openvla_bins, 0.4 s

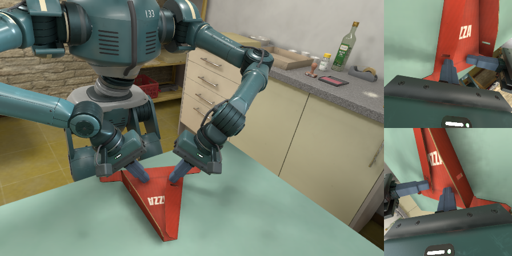R -122 123 665, 46 68 57, -84 54 3, 0. L -45 124 673, -60 68 41, -80 -54 -27, 0. Base. Camera 466, 13 -86 -49

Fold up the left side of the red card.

128 128 128 128 128 128 0 135 107 116 151 96 112 0 128 128 128
